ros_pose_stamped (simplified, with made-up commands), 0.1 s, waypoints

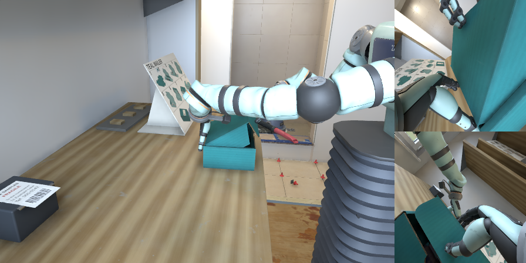R 457 -11 134, 50 17 -85, 81 27 53, 45, tips 13 11 104, 18 68 105, 4 68 105. L 603 34 61, 11 -9 -99, 2 100 -9, 81, tips 13 9 104, 18 -87 105, 4 -88 105. Base. Camera 525 897 416, 10 -93 -35, -99 -11 0
right_pose: {position: {x: 0.4567, y: -0.0112, z: 0.1344}, orientation: {x: 0.563, y: 0.780, z: 0.223, w: 0.160}}
right_gripper: {position: 0.0447}
right_thumb: {thumb_x: 0.0132, thumb_y: 0.0106, thumb_z: 0.1042}
right_index: {index_x: 0.0179, index_y: 0.0681, index_z: 0.1050}
right_middle: {middle_x: 0.0036, middle_y: 0.0676, middle_z: 0.1053}
left_pose: {position: {x: 0.6032, y: 0.0342, z: 0.0611}, orientation: {x: 0.009, y: 0.998, z: -0.043, w: 0.053}}
left_gripper: {position: 0.0806}
left_thumb: {thumb_x: 0.0128, thumb_y: 0.0086, thumb_z: 0.1038}
left_index: {index_x: 0.0175, index_y: -0.0870, index_z: 0.1050}
left_middle: {middle_x: 0.0035, middle_y: -0.0878, middle_z: 0.1049}
base: {forward: 0.0000, left: 0.0000, turn_left: 0.000}

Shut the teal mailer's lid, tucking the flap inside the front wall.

right_pose: {position: {x: 0.4688, y: -0.0119, z: 0.1164}, orientation: {x: 0.556, y: 0.769, z: 0.256, w: 0.185}}
right_gripper: {position: 0.0453}
right_thumb: {thumb_x: 0.0119, thumb_y: 0.0107, thumb_z: 0.1052}
right_index: {index_x: 0.0178, index_y: 0.0671, index_z: 0.1050}
right_middle: {middle_x: 0.0036, middle_y: 0.0684, middle_z: 0.1051}
left_pose: {position: {x: 0.6034, y: 0.0337, z: 0.0607}, orientation: {x: 0.004, y: 0.997, z: -0.044, w: 0.057}}
left_thumb: {thumb_x: 0.0127, thumb_y: 0.0087, thumb_z: 0.1039}
left_index: {index_x: 0.0182, index_y: -0.0875, index_z: 0.1050}
left_middle: {middle_x: 0.0035, middle_y: -0.0874, middle_z: 0.1049}
base: {forward: 0.0002, left: 0.0004, turn_left: -0.001}
